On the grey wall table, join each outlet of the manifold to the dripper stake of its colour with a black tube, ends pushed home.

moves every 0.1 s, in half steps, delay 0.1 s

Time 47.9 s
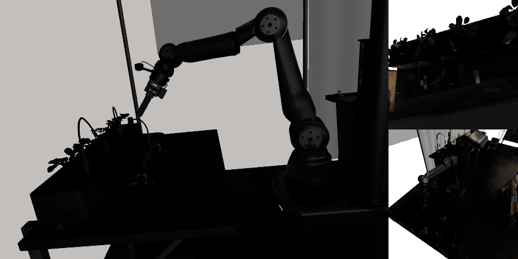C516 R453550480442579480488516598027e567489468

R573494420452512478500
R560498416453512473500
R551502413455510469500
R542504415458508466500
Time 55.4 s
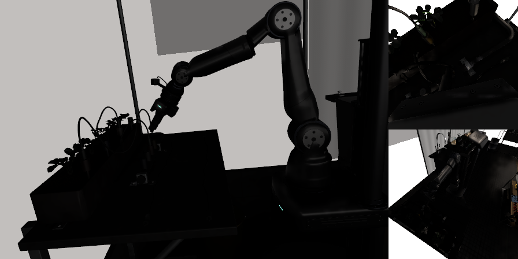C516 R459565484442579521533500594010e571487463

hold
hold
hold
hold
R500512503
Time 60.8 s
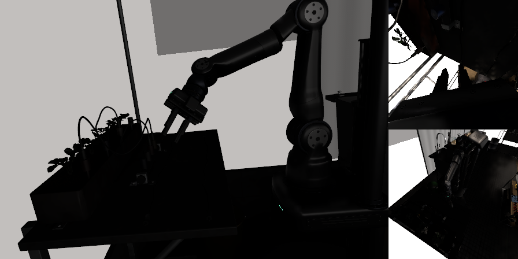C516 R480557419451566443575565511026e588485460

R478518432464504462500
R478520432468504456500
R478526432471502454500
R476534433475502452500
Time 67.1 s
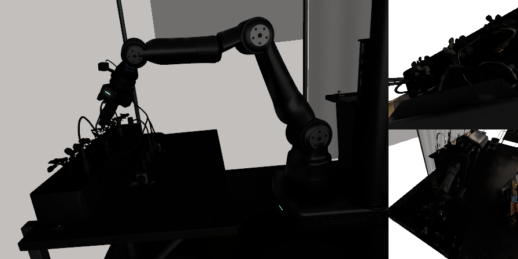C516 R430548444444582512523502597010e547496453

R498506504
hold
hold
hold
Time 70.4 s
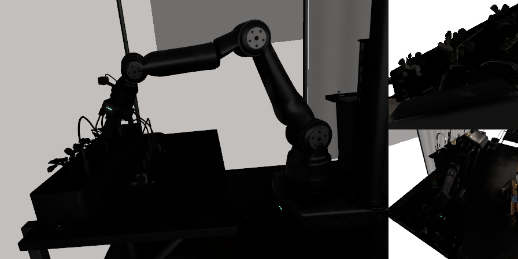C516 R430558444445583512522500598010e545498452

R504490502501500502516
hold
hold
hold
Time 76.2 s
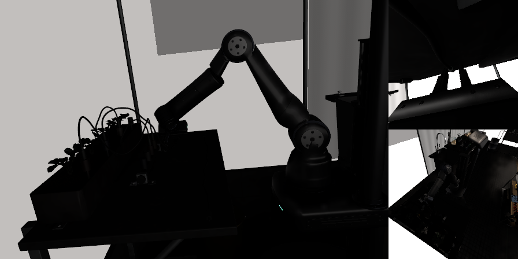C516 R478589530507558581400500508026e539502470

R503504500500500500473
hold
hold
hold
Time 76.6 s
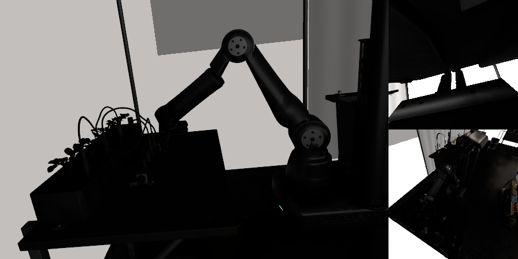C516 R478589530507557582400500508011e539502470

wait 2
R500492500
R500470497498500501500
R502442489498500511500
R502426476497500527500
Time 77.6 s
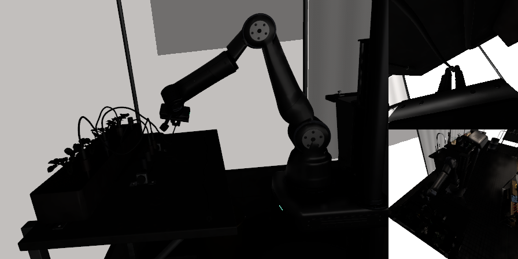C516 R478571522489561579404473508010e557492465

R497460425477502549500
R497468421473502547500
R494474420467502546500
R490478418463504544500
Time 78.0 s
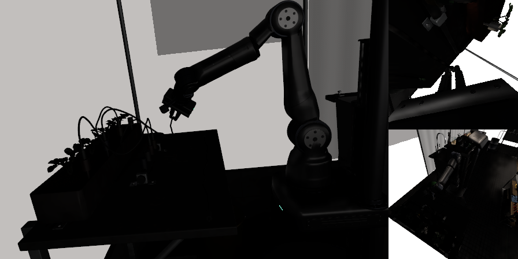C516 R477561505466565568421441517010e574487461

R489484417460504539500
R489488417457504536500
R486492416454504531500
R481496417453506527500
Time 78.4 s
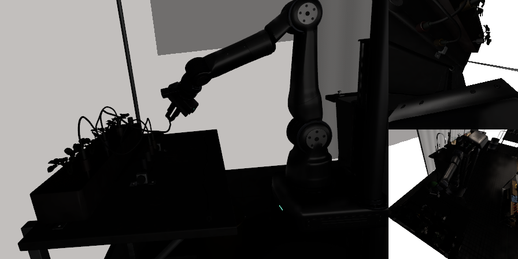C516 R475557486446568549444427540010e585485460

R479500417449506522500
R479502417447506519500
R476504416445508513500
R472508421446508507500
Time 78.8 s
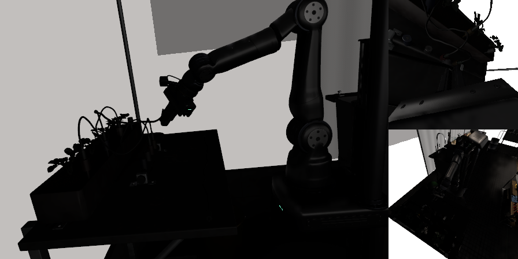C516 R471557467436572526459439568010e588485460

R468514422444510501500
R467518425446510497500
R467520435450510492500
R468522446456510490500
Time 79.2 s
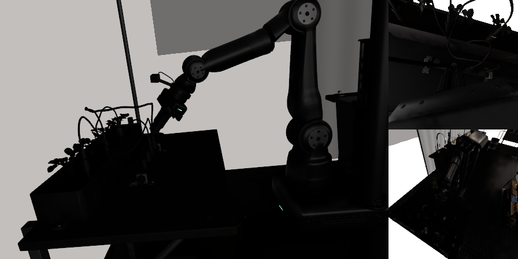C516 R464560450435576501467471590010e581486459

R472522461466508490500
R478520477477504492500
R486516488488502497500
R494508495
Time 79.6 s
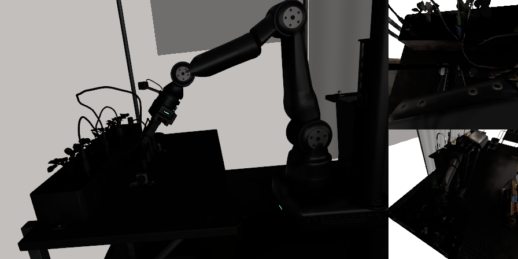C516 R458564441440578484472498596010e572487459

hold
R500500503
hold
hold
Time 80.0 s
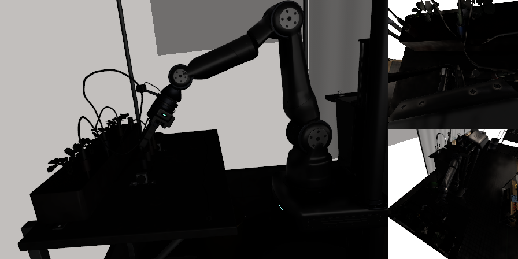C516 R457566440440578483472500596010e570487458

hold
hold
hold
hold
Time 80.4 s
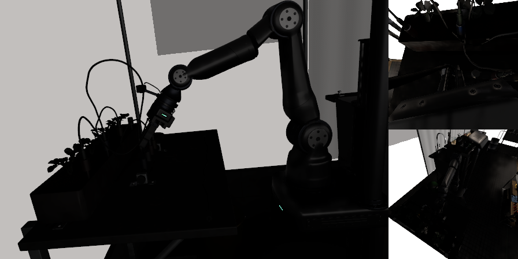C516 R457566440440578483472500596010e570487458

hold
hold
hold
hold
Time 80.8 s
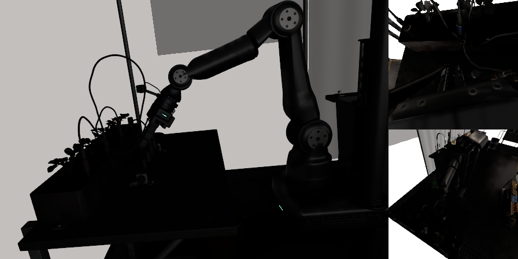C516 R457566440440578483472500596010e570487458

hold
hold
hold
hold
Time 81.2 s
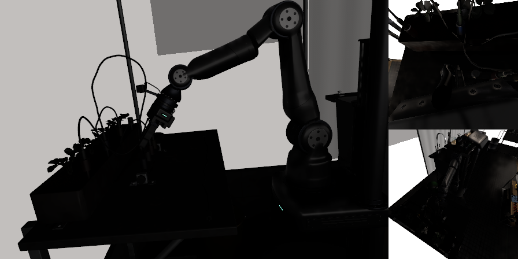C516 R457566440440578483472500596010e570487458

hold
hold
hold
hold
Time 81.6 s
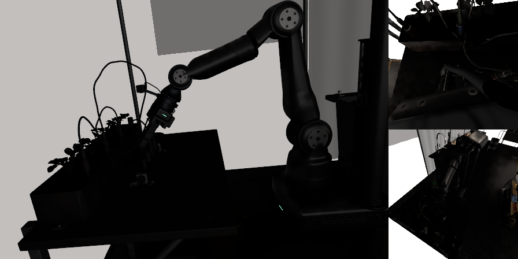C516 R457566440440578483472500596010e570487458

hold
hold
hold
hold
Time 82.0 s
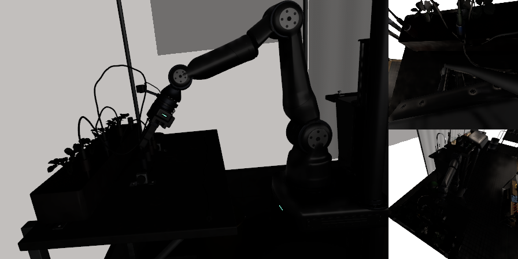C516 R457566440440578483472500596010e570487458

R503512498
R505526496
R503526498
R503520500
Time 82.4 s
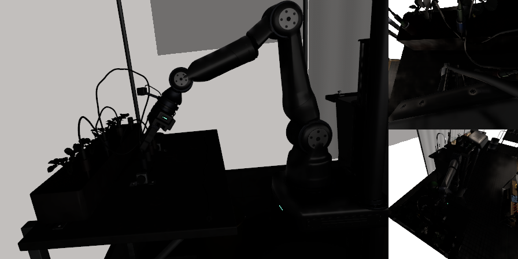C516 R457569440440578483472500596010e569488458

R501522502500500497500
R500524500501500494500
hold
R501518502
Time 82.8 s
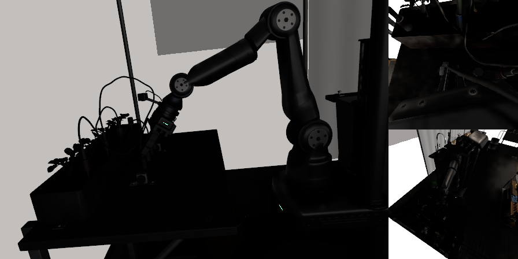C516 R457572440440578483472500596010e567488458

hold
hold
hold
hold
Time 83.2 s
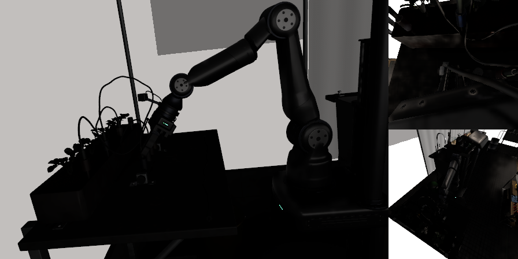C516 R457572440440578483472500596010e567488458

hold
hold
hold
hold
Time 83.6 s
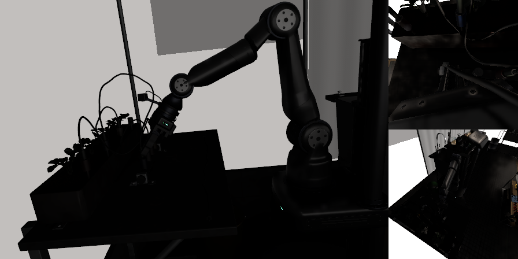C516 R457572440440578483472500596010e567488458

hold
R501528502502500493500
R501538502503500490500
R501544502
R503546500501500492500
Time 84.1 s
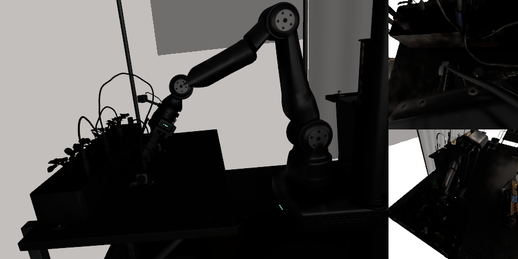C516 R457573440441579483472500596011e566488458

R501548502502500489500
hold
hold
R501542502
R501528502501500492500
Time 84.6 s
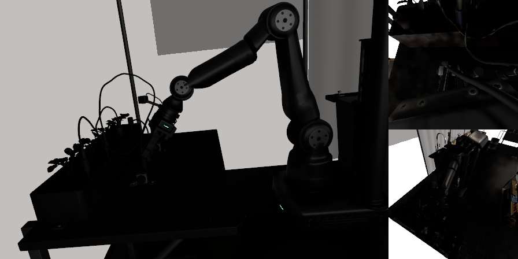C516 R457574440440578483472500596011e566488458

R503512500501500494500
R503502500500500497500
R503492500500500500500
R501490502
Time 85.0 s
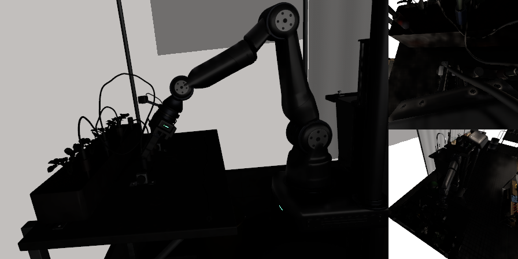C516 R457574440440578483472500596010e567488458

hold
hold
R501490502500500503516
hold
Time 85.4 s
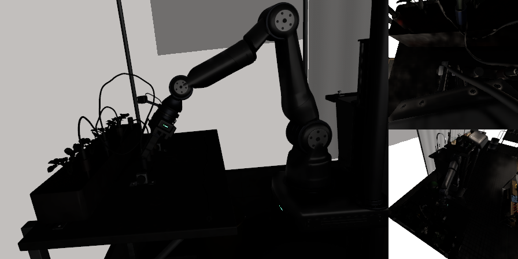C516 R457574440441579483472500596010e567488458

hold
hold
R503502500
hold
R512496503
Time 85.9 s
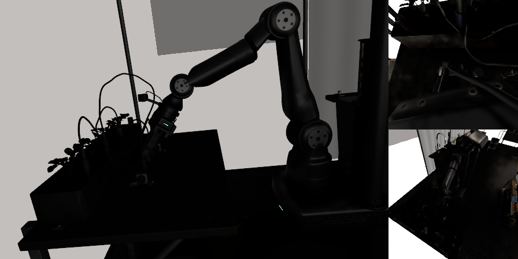C516 R457572440440578483472500596026e568488458

R533488511
R557478520506498501500
R576470529516496505500
R581468540530492510500
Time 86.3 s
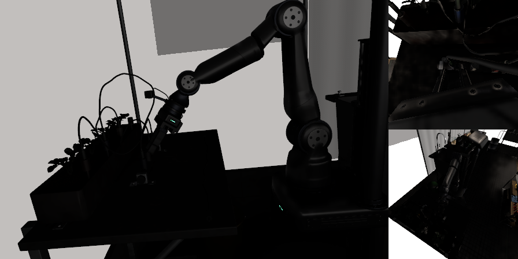C516 R464570442440578484471498596026e575486459

R580468548544488510500
R573470553553488508500
R565474559557488503500
R555478561558488498500
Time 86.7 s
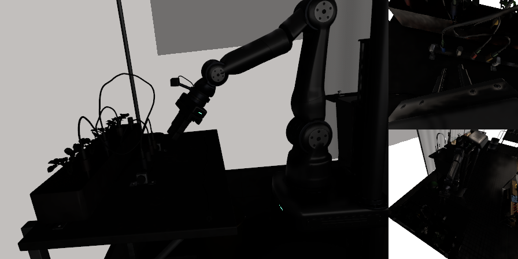C516 R481563452435576502465467588026e597485461

R549480563557490493500
R542482564555490487500
R538484566553492481500
R534488567552492477500
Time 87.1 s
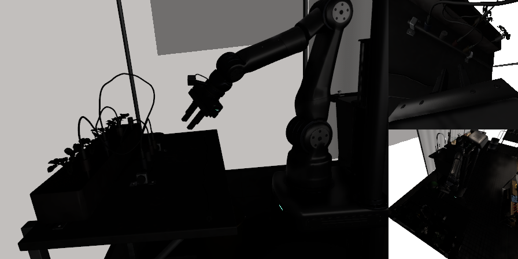C516 R492558465437572527456437564026e608487464

R530492568552492472500
R526496570548494467500
R524500570543496464500
R520504572542496459500
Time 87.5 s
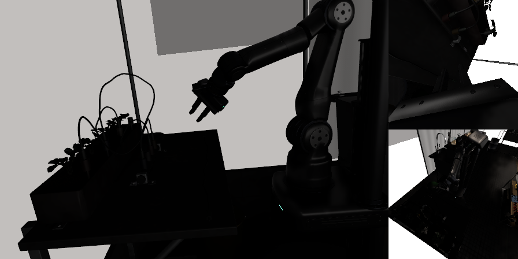C516 R499556479448569551439429535026e608487464

R516508570539496454500
R515516568533496454500
R512522568529496452500
R511528569524498448500
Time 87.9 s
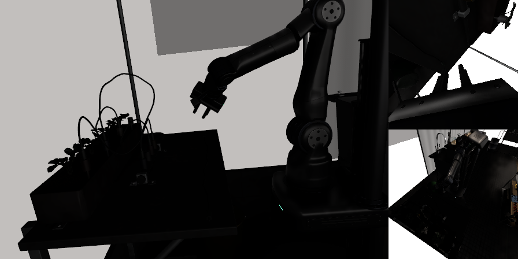C516 R503558495468566569417446513026e599485461

R508536566520500446500
R506546562514500448500
R505554558511500450500
R504554549506500464500
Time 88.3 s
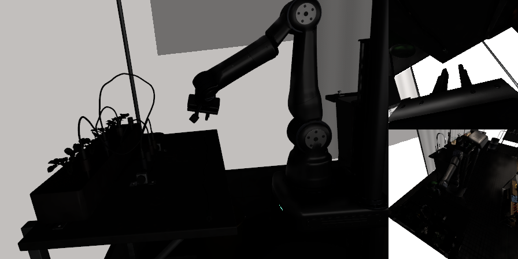C516 R505567509494562578402482506026e581486461

R502550536503500480500
R501536522
R500516507
hold
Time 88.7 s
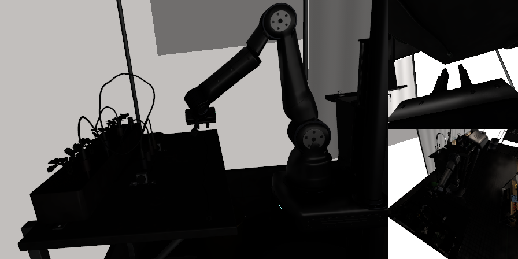C516 R505577518505560580400500506026e568488463

hold
hold
R502512513500498500500
R503524528
R502530530500498500500
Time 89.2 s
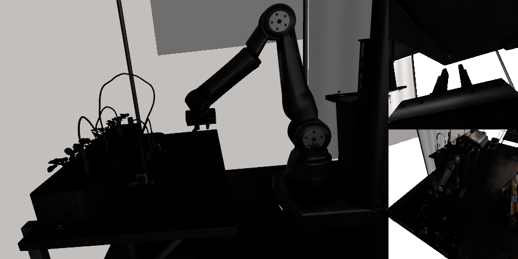C516 R506579519504560580400500505026e567488463

R502532526500496500500
R501532519
R501530512
R502524506
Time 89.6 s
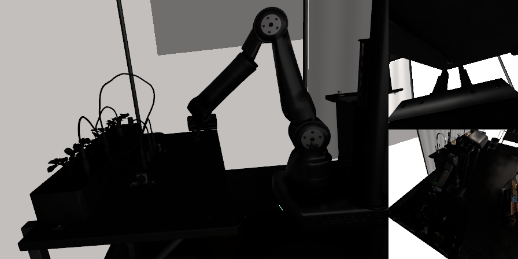C516 R506586524503560580400500503026e562490466

R501516502
R500508500
hold
hold
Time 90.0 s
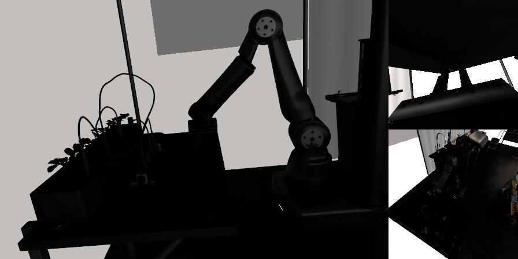C516 R506589525503559580400500503026e560491467

R500504500498500501473
hold
hold
hold
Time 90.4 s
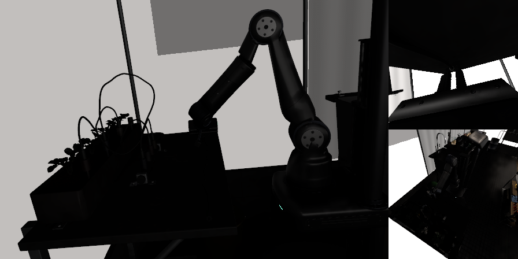C516 R506589525503559580400500504011e560491467

hold
hold
R498492501
R496470501
R491442501497500510500
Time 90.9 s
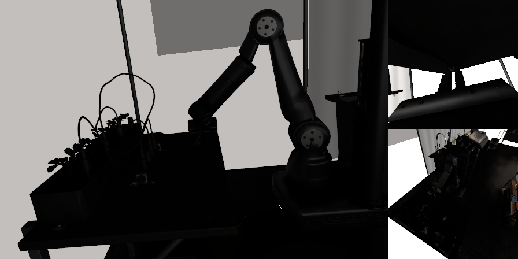C516 R506588525503560580400500504010e560491467

R483422500496502525500
R473414500494504539500
R460412499490506547500
R451420501485506551500
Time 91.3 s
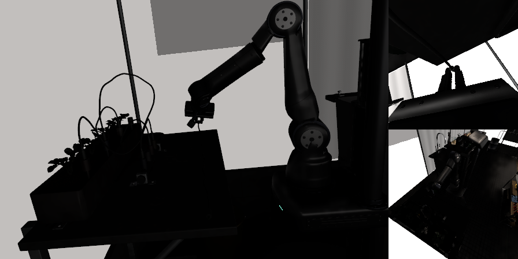C516 R501570525491562578403478506010e573487464

R444428501481508551500
R440436499478508551500
R439446498474508549500
R437452499470510547500
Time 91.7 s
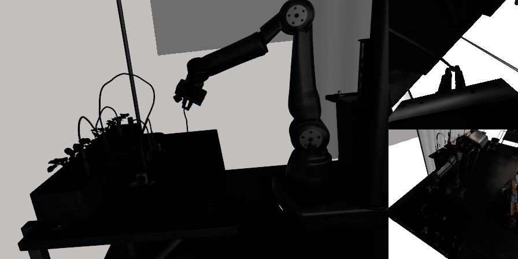C516 R488555525471566569418445518010e581486463

R434458498466510545500
R433466497463510542500
R432468495461512538500
R431474494458514533500
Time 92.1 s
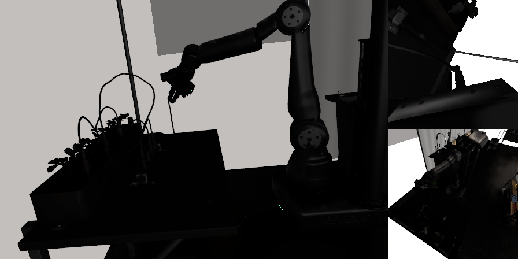C516 R474546524453570554442430541010e580486464

R432480495455514530500
R432486495453514527500
R431490494452514523500
R431494491451516518500
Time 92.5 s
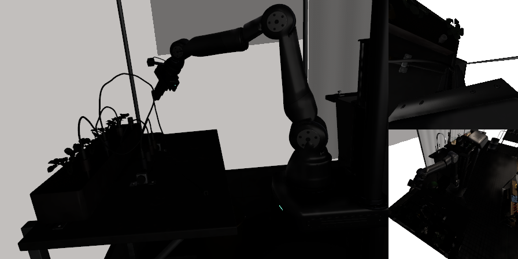C516 R458543523443574535463439570010e571488469

R431498491449518515500
R434504491448518511500
R437510492448518506500
R442516492452518503500
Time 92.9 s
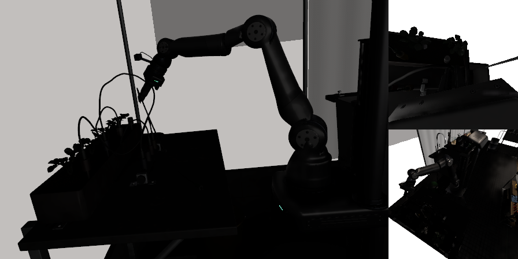C516 R443543521439578513479468592010e558493476

R451520494457518499500
R466522495466514498500
R478522497478508497500
R489514498489504498500
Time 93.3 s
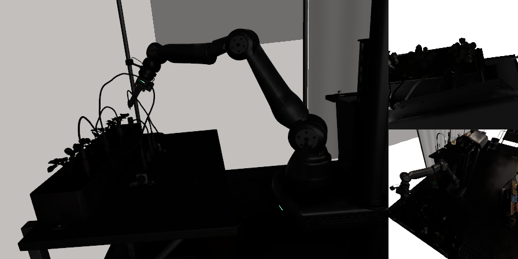C516 R433548520440580497491497600010e545500483

R497508500
R500502500
hold
hold
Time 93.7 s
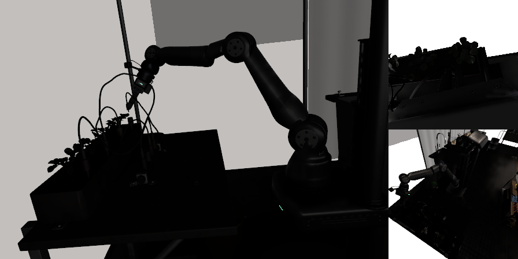C516 R432550520441580495492500600010e543502485

hold
R504514499
R506528498
R504526499
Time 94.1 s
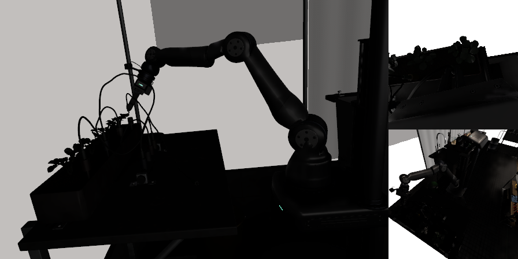C516 R432552520441580495492500600010e543502484

R503518500
R503520500500502497500
R502522499499500496500
R503520500499500496500
